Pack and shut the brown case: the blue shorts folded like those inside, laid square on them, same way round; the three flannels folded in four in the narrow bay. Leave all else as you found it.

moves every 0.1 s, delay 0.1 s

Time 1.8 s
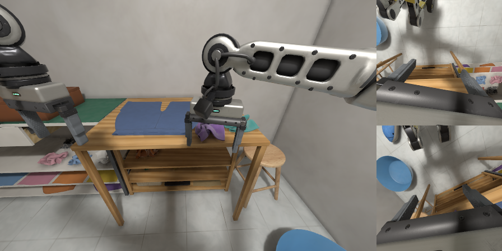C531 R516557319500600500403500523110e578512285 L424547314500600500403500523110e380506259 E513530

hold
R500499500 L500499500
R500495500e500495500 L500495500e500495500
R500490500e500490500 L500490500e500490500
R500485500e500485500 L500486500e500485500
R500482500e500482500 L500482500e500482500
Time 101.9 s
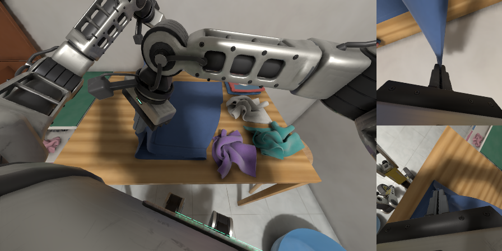C553 R467569301453588498436467569002e563527290 L470545410508560580414464536003e420546321 E520552

R515505500503496499500 L525508500501503502500
R515505500503496498500 L525508499500504502500
R515505500502495498500 L524507499500504503500
R515504500502495498500 L524507500501504503500
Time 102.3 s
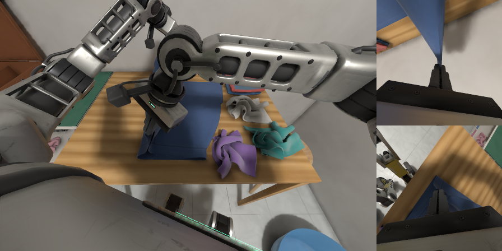C553 R473571301455589499431466564002e568528289 L479548410511560579417461540003e425547323 E520552

R515504500502496498500 L525507500501504502500
R514505501503496498500 L524508500501503502500
R513507500503495498500 L522511500501503502500
R513509500502496498500 L520514499500504502500
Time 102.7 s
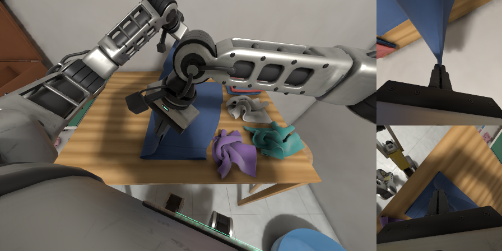C553 R479574302457590499426466558002e573528288 L490551410512559579421457544003e432548325 E520552

R512509500502496499500 L518516499500504502500
R511509501502496499500 L518516500501503502500
R511509500502496498500 L520515500501503502500
R512509500503497498500 L519515499500503502500
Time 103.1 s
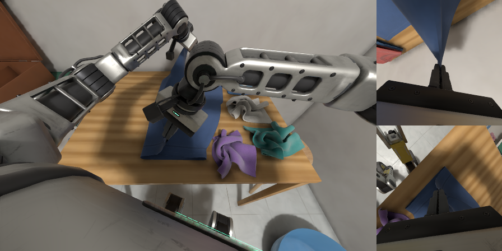C553 R485578302460592500422466552002e578530286 L500559409515559579425454548003e437551325 E520552

R512509500503497499500 L519515499500503502500
R512509500502496499500 L519515500501503503500
R512509500502496498500 L519516500501504503500
R511509500502496498500 L518516499501504502500
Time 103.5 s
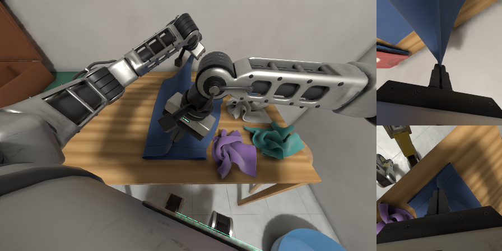C553 R491582302462592501418465546002e582531285 L509566409516559579430451552003e443553325 E520552

R510509500502496498500 L517515499500503502500
R510510500503496498500 L517516500500503502500
R510510500503496499500 L516516500501504502500
R510509500503496499500 L515516499501504502500
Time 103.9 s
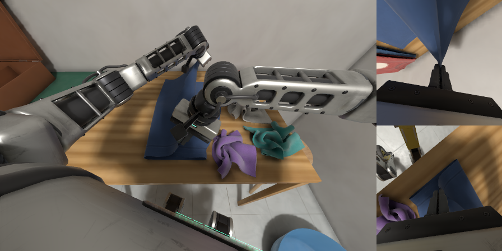C553 R495586302464593503415466540002e585533283 L515572409518560578433449554003e448555325 E520552

R510509501503496498500 L516516499500504502500
R510509501502496498500 L516516500500503503500
R510510500502496498500 L516516500501503503500e512500499
R510510500503496498500 L516515500501504502500
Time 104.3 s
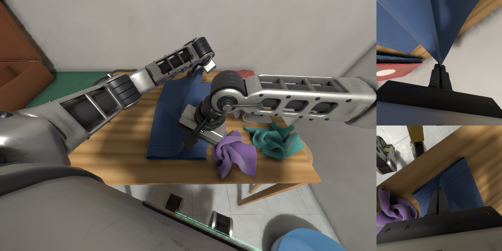C553 R500591302466594504412467533002e588534282 L523580409520560577439446558003e454557324 E520552

R509509500503496498500 L515515500501504502500
R509509500503495498500 L516516499500504502500
R510511500504493498500 L516519499501506504500
R510512501506491497500 L516520499501508505500
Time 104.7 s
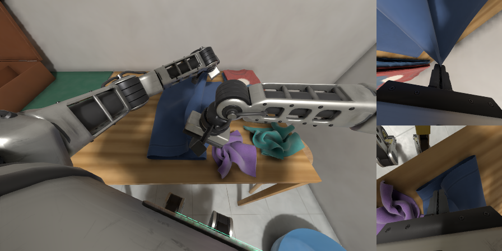C553 R504595302468595507409468525002e590535280 L530587409523560577445443561003e459557323 E520552

R510513500506490496500 L515522499501508506500
R510513500506490496500 L515521500501509506500
R510513500507490496500 L516522500501509506500
R509511500506491496500 L515520500501508505500
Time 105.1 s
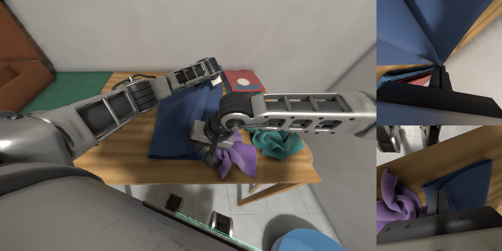C553 R509601302472595511404471508002e592536279 L537597409528561574459438567003e466558321 E520552

R505507500504495497500 L510512499501505503500
hold
R500500500
hold
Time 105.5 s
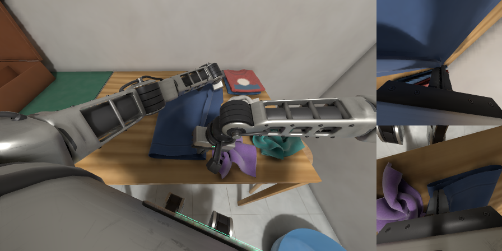C553 R510603302475596514403475500002e593536279 L540602409529561573465435568003e472558319 E520552

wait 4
R500500500500499500500
hold
hold
R501500500 L501500500
R504501499 L506501499
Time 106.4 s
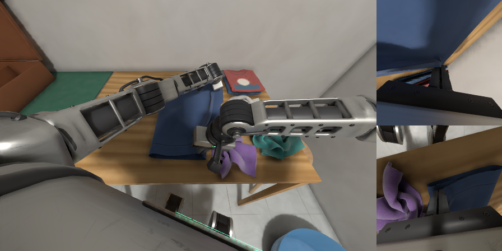C553 R510603302475596514403474500002e593536278 L540602408529562573465436568003e472558320 E520552

R506502497 L512501498
R505501498 L509501499
R502500499
R500500500500500500500
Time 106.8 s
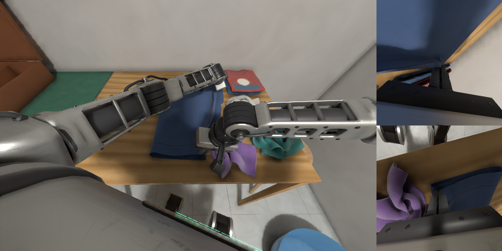C553 R512604302475596514403474500002e595536277 L544602408530561573465436568003e476557318 E520552

hold
hold
hold
R500500500500500500520 L500500500500500500519
hold
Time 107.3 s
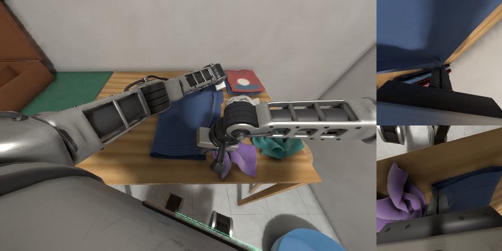C553 R512604302475596514403474500002e595537277 L544602408529561573465436568003e476557318 E520552

hold
hold
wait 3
R504493500500500500504 L505494494500500500504
R507485500500500500506 L509488488500500500507
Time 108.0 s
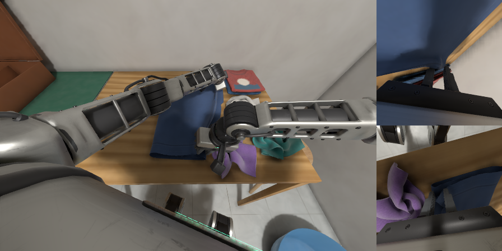C553 R512604302475596514403474500022e595537277 L544602408529561573465436568022e476557318 E520552

R507482500 L505485487
R505481500 L499483488
R504481500 L497482487
R504481500500500500503 L495482487500500500503
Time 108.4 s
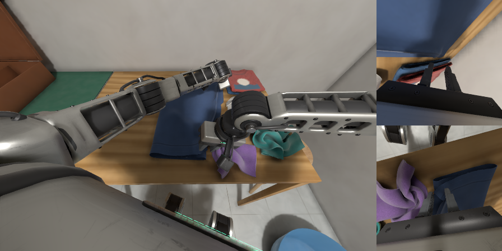C553 R515596302474596514403474500028e598532275 L546596403529561573465436568029e471558320 E520552

R505485499499500499500 L483484486497496498500e475501506
R506490499499500498500 L470486484494491496500e466501506
R507491499499500497500 L464487483494490495500
R508491498499500497503 L464487482493490495500
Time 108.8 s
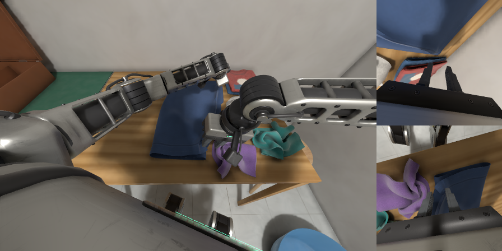C553 R517590301476596514403476500031e600528274 L538588396527563573459439568032e460558322 E520552

R507492499499500497500 L463487483493489495500
R507492499499500497500 L463487483493489495503
R507491499499499497500 L464488483493489494500
R507491498499499497500 L464487483493489494500
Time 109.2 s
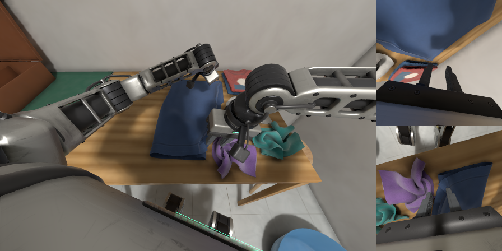C553 R521586301480597512402480500034e600525273 L522582388521569570444450566035e445560323 E520552

R507491498499500497500e501489498 L464488482493489495500
R507491498499500497504 L464487482493489495503
R507492499499500497500 L464487483493489495500
R507492499499500497503 L464487483493489495500
